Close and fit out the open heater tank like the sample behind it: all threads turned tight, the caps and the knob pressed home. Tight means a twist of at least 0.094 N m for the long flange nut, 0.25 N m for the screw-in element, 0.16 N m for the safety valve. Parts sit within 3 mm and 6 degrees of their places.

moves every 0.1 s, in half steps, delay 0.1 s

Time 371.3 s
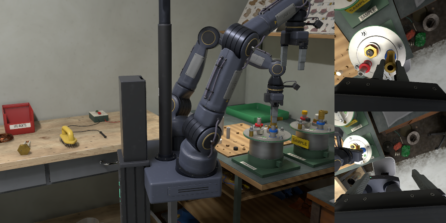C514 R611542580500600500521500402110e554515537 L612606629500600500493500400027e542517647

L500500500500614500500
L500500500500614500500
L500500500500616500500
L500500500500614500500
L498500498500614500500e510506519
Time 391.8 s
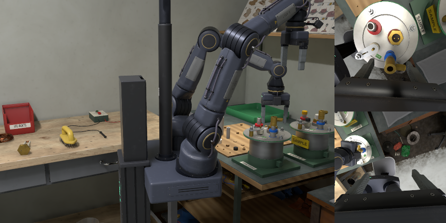C514 R611542580500600500521500402110e554515537 L613608629500600500600500504081e541518634

L498500500500378500500
L498498500500378500500
L498498502500390498500
L498498502500432498500
L498498500500476500500
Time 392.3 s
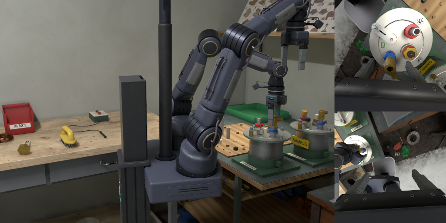C514 R611542580500600500521500402110e554515537 L613608629500600500548499588081e539521621

hold
L498500502
hold
L498500502500500500460
L498498500500500500460
L498498500500500500460
hold
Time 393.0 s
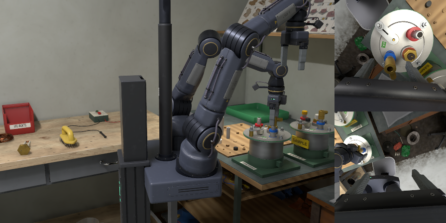C514 R611542580500600500521500402110e554515537 L613608629500600500544500590081e540522620

L496500502500500500460
L496500502500500500460
L498498500500502498460
L498498500500502498465
hold
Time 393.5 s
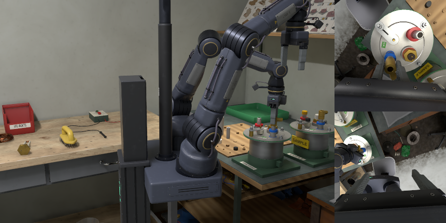C514 R611542580500600500521500402110e554515537 L613608629500600501544499590026e539522620

hold
hold
L498498500500530500500
L498498500500576500500
L498498500500608500500
L498498500500618500500
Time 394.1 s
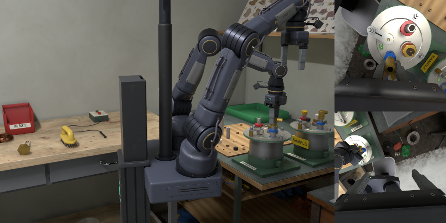C514 R611542580500600500521500402110e554515537 L613608629500600501565499576026e539520623

L498498500500622500500
L498498500500620502500
L498498500500618502500e509496541
L496498500500620500500
L496498500498618500500
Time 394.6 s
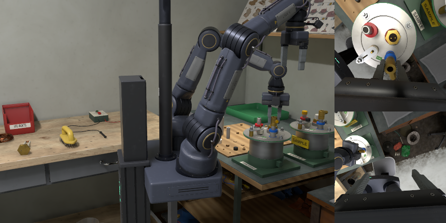C514 R611542580500600500521500402110e554515537 L613608629500600501595500468026e541518635

L496498500498618502500
L496498500500618502500
L496498500500620500500
L496498500500618500500
L496498500500618500500
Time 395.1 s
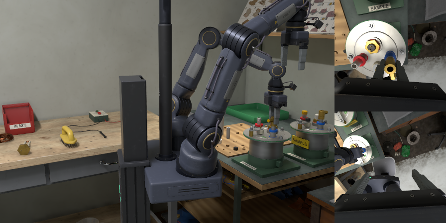C514 R611542580500600500521500402110e554515537 L613608629500600500518500402026e543517646

L496498500500620500500e510504527
L496498500500618500500
L496498500500618500500
L496498502502616500500
L496498502502620500500
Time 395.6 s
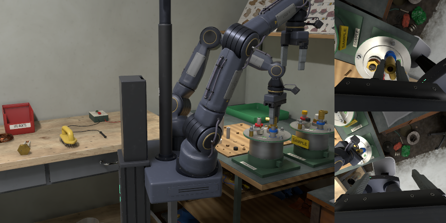C514 R611542580500600500521500402110e554515537 L613608629500600500421500438026e545518654

L496498502502618500500
L496498502500620500500
L498498502500618500500
L498498502500618500500
L498498502500620500500
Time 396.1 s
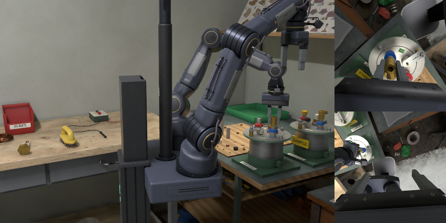C514 R611542580500600500521500402110e554515537 L613608629500600500408500540026e548520662

L498498502500602500500e509508515
L498498502500574500500
L498498500500554500500
L498498500500548500500
L498498500500548500500
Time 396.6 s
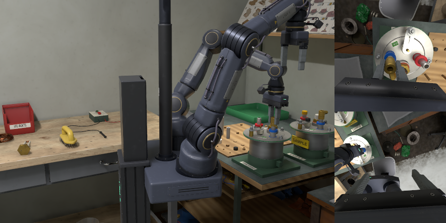C514 R611542580500600500521500402110e554515537 L613608629500600500460500592026e549522666

L498498502500548500500
L498498502500538500500
hold
hold
L496498500500504500512
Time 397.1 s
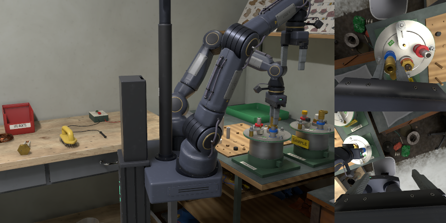C514 R611542580500600500521500402110e554515537 L613608629500600500487500599026e550523668

hold
hold
hold
hold
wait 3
L498478502
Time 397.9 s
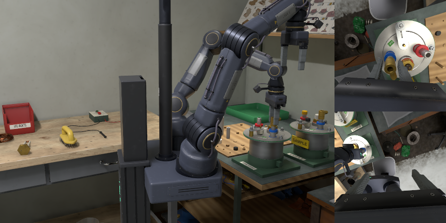C514 R611542580500600500521500402110e554515537 L612608629500600500488500599038e550523669

L496456506500496498500
L486434523500486498500
L474428548500474500500
L457446579500458500500
L445476604500444500500
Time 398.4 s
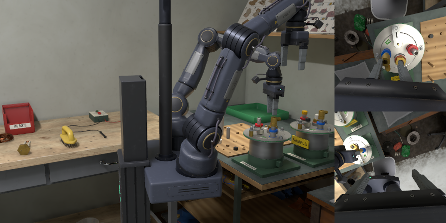C514 R611542580500600500521500402110e554515537 L610596633501600500479500598038e543520671

L438504613500438502500
L440522613500440502500
L443534610500440500500
L443540610502440500500
L443546606502442500500
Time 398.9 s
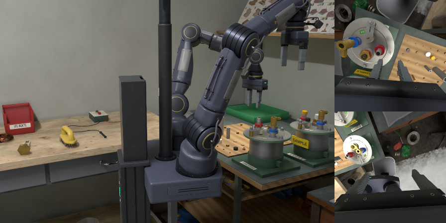C514 R611542580500600500521500402110e554515537 L596598662500600500432501573038e522515679

L445552602500444500500
L445558602500444500500
L447560600500446500500
L448564596502448500500
L450568594502448500500
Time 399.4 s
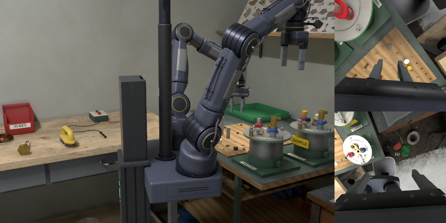C514 R611542580500600500521500402110e555515537 L581612690500600499404501529038e513515682

L450572592500450500500
L452576588500452500500
L453584586502452500500
L457588581502456500500
L465588563500464500500
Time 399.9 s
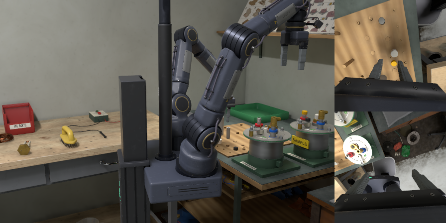C514 R611541580500600500521500402110e554515537 L569633714500600500401500483038e520519688

L474584548500474500500
L484568529502484500500
L493546511
L498520502
hold
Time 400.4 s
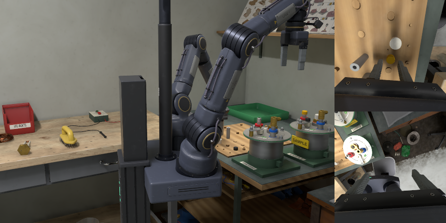C514 R611542580500600500521500402110e554515537 L563652725500600500407500463038e530528698

L498498498
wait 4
L500498496
hold
hold
L498498498
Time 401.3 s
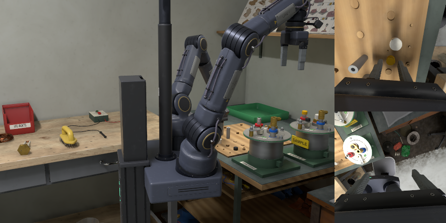C514 R611541580500600500521500402110e554515537 L563653725500600500407500463038e531528698

hold
L496506500
L496520502500498500500
L496528502
L498524500
L498514498
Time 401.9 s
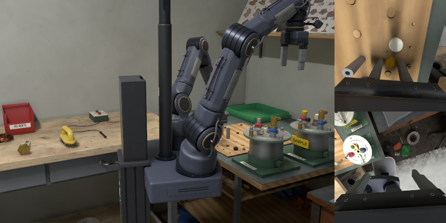C514 R611542580500600500521500402110e554515537 L563658725500600500407500462038e533530700

L498504498
hold
hold
L498498498500500500462
hold
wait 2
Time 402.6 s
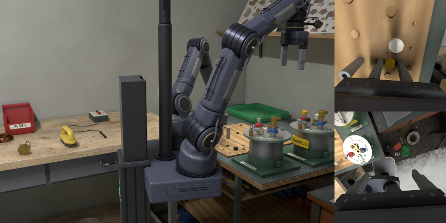C514 R611541580500600500521500402110e554515537 L563659725500600500407500462035e534531701

hold
hold
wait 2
L500480496e497488486
L505458488
L515432467
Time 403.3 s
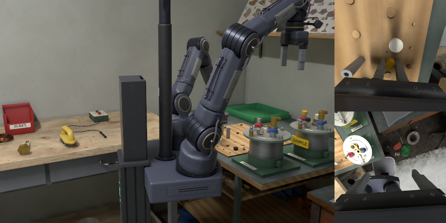C514 R611542580500600500521500402110e554515537 L563656725500600500407500462025e534530700

L525416448500498500500
L534408431
L539410421500498500500
L541416417500498500500
L543420413498498500500
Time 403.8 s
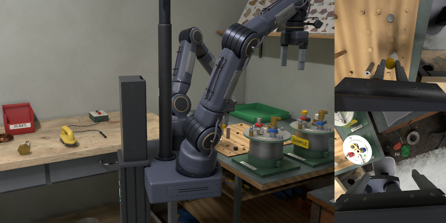C514 R611542580500600500521500402110e555515537 L571635709500600501408500461025e524519687

L544424411498496500500
L546426410
L548430406500498500500
L548434406500498500500
L548438406500496500500
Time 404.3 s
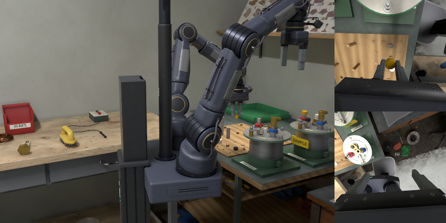C514 R611542580500600500521500402110e555515537 L584615685500600501409500459025e517515680

L548440404
L551446398498498500500
L551454398498496500500
L548474404
L541494415
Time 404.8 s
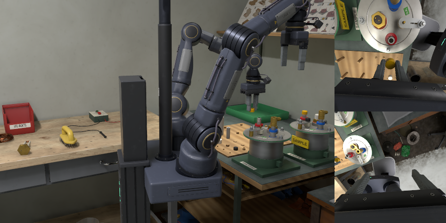C514 R611542580500600500521500402110e555515537 L597601660500600500410500456025e524514675

L527516446
L510524477500498498500
L501518494
hold
hold
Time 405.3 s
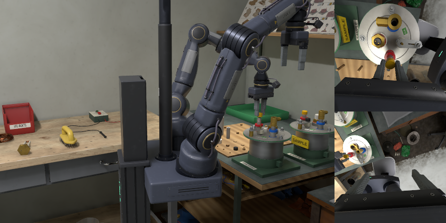C514 R611542580500600500521500402110e554515537 L602605649500600500411500455025e533516670

hold
hold
L498500502
L498500504
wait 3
L498500500
L498504502
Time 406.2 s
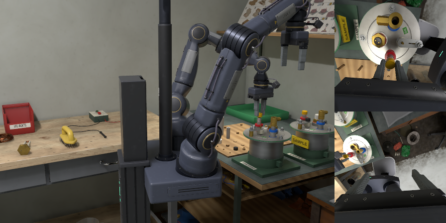C514 R611542580500600500521500402110e554515537 L602605650500600500411500455025e533516671

L498508502500500502500
L498508502
L498508500
L498508500
L498510500
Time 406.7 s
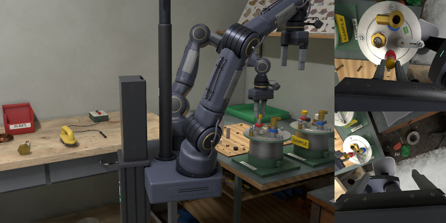C514 R611542580500600500521500402110e554515537 L602607650499600500411500455025e534516670

L498510500
L498508500
L498506500
hold
L498502500
hold
